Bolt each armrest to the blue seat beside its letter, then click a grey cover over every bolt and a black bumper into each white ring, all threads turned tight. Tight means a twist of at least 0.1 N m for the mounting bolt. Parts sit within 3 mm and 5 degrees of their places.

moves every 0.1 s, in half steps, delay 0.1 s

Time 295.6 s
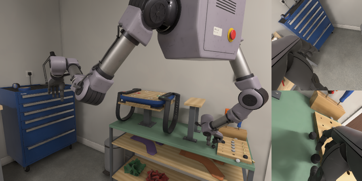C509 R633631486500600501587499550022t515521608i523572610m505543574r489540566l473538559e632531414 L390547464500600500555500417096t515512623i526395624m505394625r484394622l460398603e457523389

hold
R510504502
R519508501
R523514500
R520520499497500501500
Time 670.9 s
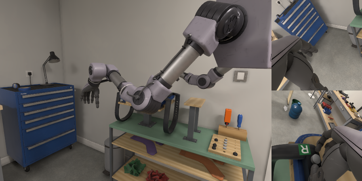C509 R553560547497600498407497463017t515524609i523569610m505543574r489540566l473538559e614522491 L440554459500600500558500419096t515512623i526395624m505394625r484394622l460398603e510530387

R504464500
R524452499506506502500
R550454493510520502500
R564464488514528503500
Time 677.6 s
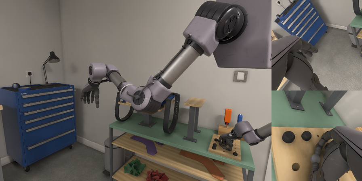C509 R653634481500600500485499599009t516528608i522559610m505543570r489540562l473538557e687532406 L440554459500600500558500419096t515512623i526395624m505394625r484394622l460398603e510530387

R500488500
R500470500500498500500
R501444503502496501500
R502422507503494499500
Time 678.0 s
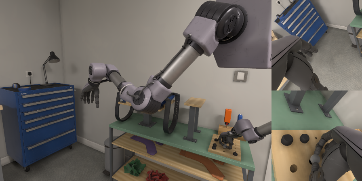C509 R653628481499600501484499599009t516528608i522559610m505543570r489540562l473538556e688530402 L439554459500600500558500419096t515512623i526395624m505394625r484394622l460398603e510530387

R498406521506494496500
R493398534511496494500
R489398545514498492500
R490400548514498492500
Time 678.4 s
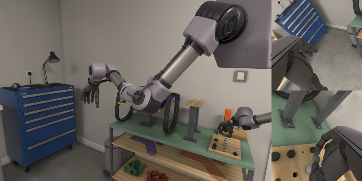C509 R652608488503600508481493598009t516528608i522559610m505543570r489540562l473538556e691525398 L440554459500600500558500419096t515512623i526395624m505394625r484394622l460398603e510530387

R487400551513498494500
R486400553514498492500
R485404554514498492500
R483404556514500492500
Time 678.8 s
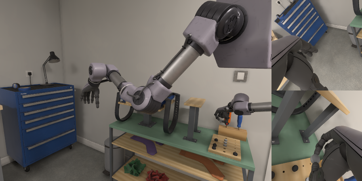C509 R649587499507598517478485596009t516528608i522559610m505543570r489540562l473538556e693525400 L439554459500600500558500419096t515512623i526395624m505394625r484394622l460398603e510530387

R482406557515498495500
R478408556515498495500
R474408561513496494500
R467414564512496496500
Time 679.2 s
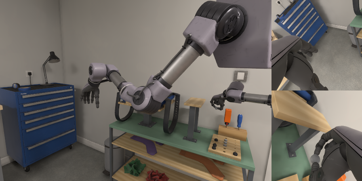C509 R645567512510596527476476594009t516528608i522559610m505543570r489540562l473538556e690531408 L440554459500600500558500419096t515512623i526395624m505394625r484394622l460398603e510530387

R458426570510494497500
R447440572505490498500
R435452574501486498500t500502500m500500499r500501499l500501499
R426460576497484501500
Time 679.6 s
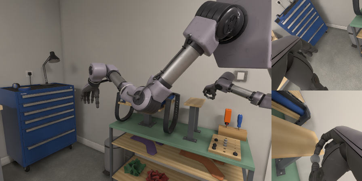C509 R634553527510594531469473591009t516528608i522559610m505543570r489540562l473538556e678542426 L440554459500600500558500419096t515512623i526395624m505394625r484394622l460398603e510530387

R421472572493482502500
R416478573490480503500
R415484570489480502500
R413488569489480502500
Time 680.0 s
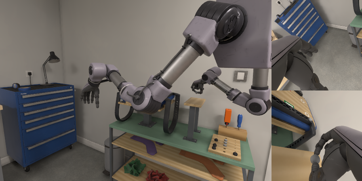C509 R616548542505596526457478588009t515528609i522559610m505543569r488541561l473539556e659547448 L440554459500600500558500419096t515512623i526395624m505394625r484394622l460398603e510530387

R411490569487480499500
R409492568485480499500
R407494569485478501500
R408496567485478501500
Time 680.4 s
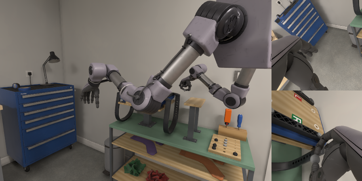C509 R597547556502599516444488582009t515528609i522559610m505543569r488541561l473539556e641543467 L439554459499600500558501419096t515512623i526395624m505394625r484394622l460398603e510530387

R408502567485478501500
R408508567485478501500
R412518562485478501500
R418528556487480501500
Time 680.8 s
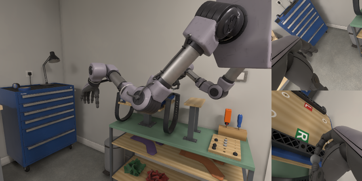C509 R577549569501600504431497572009t515528609i522559610m505543569r488541561l473539556e626532484 L440554459500600500558500419096t515512623i526395624m505394625r484394622l460398603e510530387

R448538536491488501500
R477542515497494501500
R497532501499498502500
R501514498
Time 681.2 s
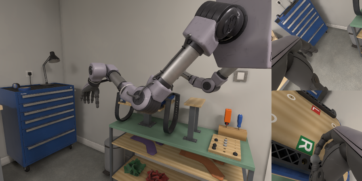C509 R570556573500600500426500568009t515528609i522559610m505543569r488541561l473539556e622528488 L440554459500600500558500419096t515512623i526395624m505394625r484394622l460398603e510530387

hold
hold
hold
hold
hold
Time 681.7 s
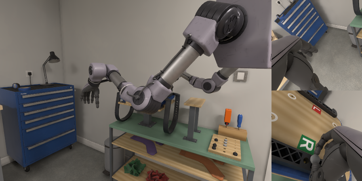C509 R570556573500600500426500568009t515528609i522559610m505543569r488541561l473539556e622528488 L440554459500600500558500419096t515512623i526395624m505394625r484394622l460398603e510530387

R496506494496498494500
R490510487494498487500
R489512489494498489500
R494512493497498492500
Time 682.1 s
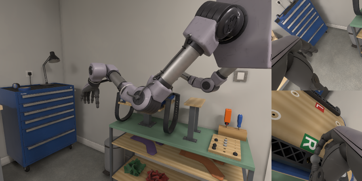C509 R568557571505600497426506567009t515528609i522559610m505543569r488541561l473539556e619526488 L439553459500600500558500419096t515512623i526395624m505394625r484394622l460398603e510530387

R499514497
R499512497t500502499
Rt500501500i500499500
Rt500499500i500501500
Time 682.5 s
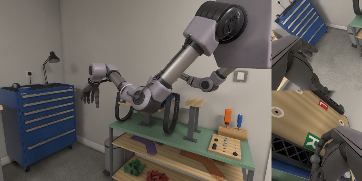C509 R568560571508600496426508566009t515528609i522559610m505543569r488541561l473539556e618526488 L440554459500600500558500419096t515512623i526395624m505394625r484394622l460398603e510530387

hold
Rt500499500i500501500
Rt500499500i500501500
Rt500497500i500503500
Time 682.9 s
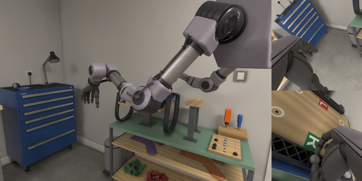C509 R568560571507600496426508566011t515527609i522561610m505543569r488541561l473539556e618526488 L440554459500600500558500419096t515512623i526395624m505394625r484394622l460398603e510530387

Rt501494500i501508500m500500502r500500502l500500501
Rt501496500m500500503r500499503l500499502
Rt500499500m500500504r500499504l500499503
Rt500502500
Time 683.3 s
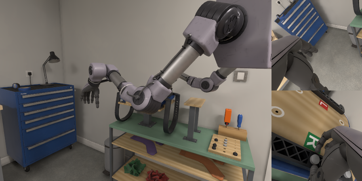C509 R568560571507600496426508566019t516522609i523568610m505543572r489540564l473538557e618526488 L440554459500600500558500419096t515512623i526395624m505394625r484394622l460398603e510530387

Rm500500502r500500502l500500502
hold
hold
R502482501499496502500t500499500i500502500
R507464498
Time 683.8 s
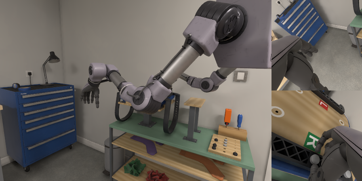C509 R568559571507600496425508566018t516524609i523569610m505543574r489540566l473538559e619526488 L439554459500600500558500419096t515512623i526395624m505394625r484394622l460398603e510530387

R532452489501498498500
R559452474501500496500
R582460459505502493500
R593470454505506491500
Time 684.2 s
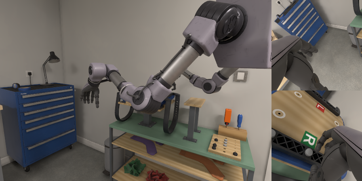C509 R579549566509600499425508566019t516523609i523570610m505543574r489540566l473538559e625531486 L440554459500600500558500419096t515512623i526395624m505394625r484394622l460398603e510530387

R596482451504508491500
R599490448504508489500
R601496445505508487500
R596500445505510487500
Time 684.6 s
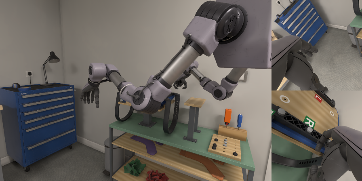C509 R600546556516599502429510570019t516523609i523570610m505543574r489540566l473538559e640538479 L440554459500600500558500419096t515512623i526395624m505394625r484394622l460398603e510530387

R599504444505510487500
R596506445506508485500
R595510442504508484500
R591512443504510484500
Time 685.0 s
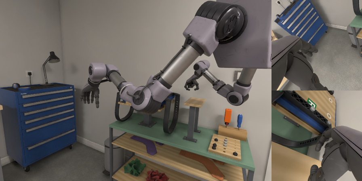C509 R620547545526596506435513575019t516523609i523570610m505543574r489540566l473538559e661542470 L440554459500600500558500419096t515512623i526395624m505394625r484394622l460398603e510530387

R591516441504510484500
R588520440504508484500
R584530438502506484500
R576542437499506485500
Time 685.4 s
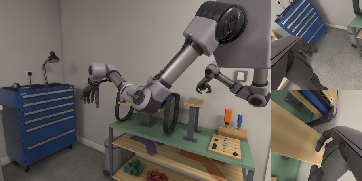C509 R640551532537593507442517579019t516523609i523570610m505543574r489540566l473538559e685539458 L440554459500600500558500419096t515512623i526395624m505394625r484394622l460398603e510530387

R562560438497502490500
R551576440496498499500
R537586443494496504500
R529592442493494508500
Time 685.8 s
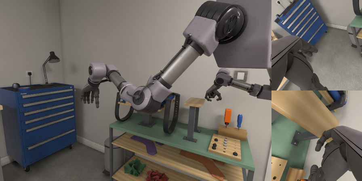C509 R651566519540592505442521579019t516523609i523570610m505543574r489540566l473538559e704530443 L440554459500600500558500419096t515512623i526395624m505394625r484394622l460398603e510530387

R517596444492490514500
R514596447492490516500
R513596449493490519500
R511596449492490521500
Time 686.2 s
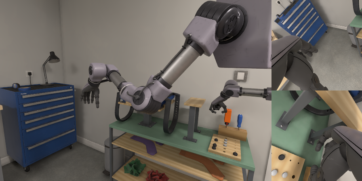C509 R654587508530595502435519573019t516523609i523570610m505543574r489540566l473538559e710524430 L440554459500600500558500419096t515512623i526395624m505394625r484394622l460398603e510530387

R511598449493490523500
R513596449495490524500
R514598447497492525500
R516596448500496523500
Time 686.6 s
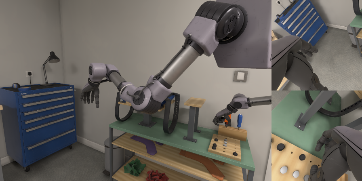C509 R657607497514599499427511568019t516523609i523570610m505543574r489540566l473538559e710522421 L440554459500600500558500419096t515512623i526395624m505394625r484394622l460398603e510530387

R516594448500498522500
R514586454502500518500
R508570473502502511500
R504554489
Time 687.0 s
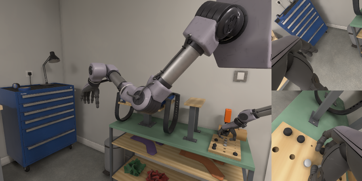C509 R659625488501600500427501568019t516523609i523570610m505543574r489540566l473538559e705525417 L440554459500600500558500419096t515512623i526395624m505394625r484394622l460398603e510530387

R501528498499500502500
R500510500
hold
hold
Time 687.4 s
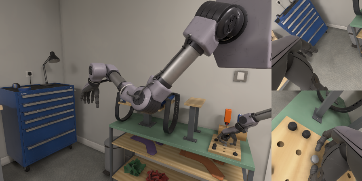C509 R659629487501600500427501568019t516523609i523570610m505543574r489540566l473538559e703527417 L440554459500600500558500419096t515512623i526395624m505394625r484394622l460398603e510530387

hold
R495508513502496501500
R493518523502494501500
R494524521
R497524507
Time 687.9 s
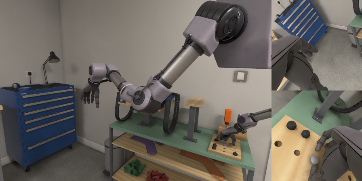C509 R658632490500600501425500566019t516523609i523570610m505543574r489540566l473538559e701529421 L439554459500600500558500419096t515512623i526395624m505394625r484394622l460398603e510530387

R500516500
hold
hold
Rt500502500i500498500
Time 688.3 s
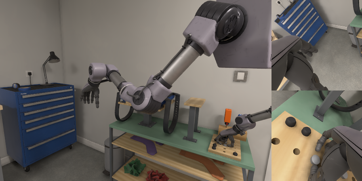C509 R658634491500600501425500566019t516523609i523570610m505543574r489540566l473538559e700530422 L440554459500600500558500419096t515512623i526395624m505394625r484394622l460398603e510530387

Rt500506500i500495500
Rt500505500
Ri500495500
Rt500496500i500495500
